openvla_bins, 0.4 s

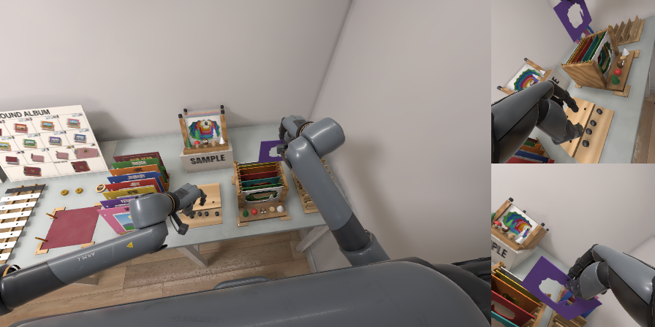R 130 -77 648, -4 38 92, -15 -92 37, 0, tips 17 41 122, 24 53 124, 6 53 124, -14 42 56. L -170 150 674, 1 57 82, -45 73 -51, 12, tips 17 -26 123, 25 -67 124, 6 -43 74, -13 -40 66. Base. Head -8 55. Camera 776, 0 -57 -82

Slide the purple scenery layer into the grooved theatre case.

80 155 111 128 128 128 1 128 128 128 128 128 128 128 128 128 128 128 128 128 128 128 128 128 128 33 128 128 128 128 128 128 128 128 128 128 128 128 128 128 128 128 128
